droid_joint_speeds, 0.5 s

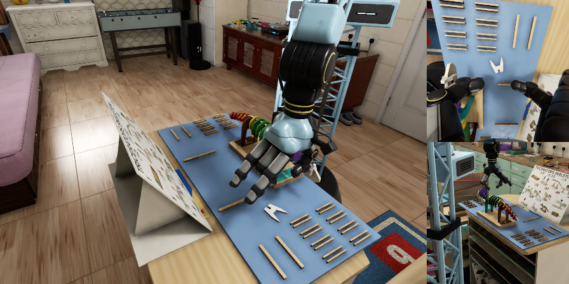R joints -13 59 -10 95 20 25 24, 763 63 921, 5 0 -100, 83 -55 4, 50, tips 0 -38 160, 30 125 157, 0 36 162, -30 124 157. Torso joints 727. Base. Camera 1263 129 1348, -74 -38 -56, -46 89 -1

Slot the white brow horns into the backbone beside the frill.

[0.21, 0.22, 0.25, -0.14, -0.15, -0.14, -0.44, 0.67, 0.000, 0.000, 0.000, 0.000, 0.000, 0.000, 0.000, 0.000, 0.000, 0.000, 0.000, 0.000, 0.000, 0.000, 0.000, 0.000]
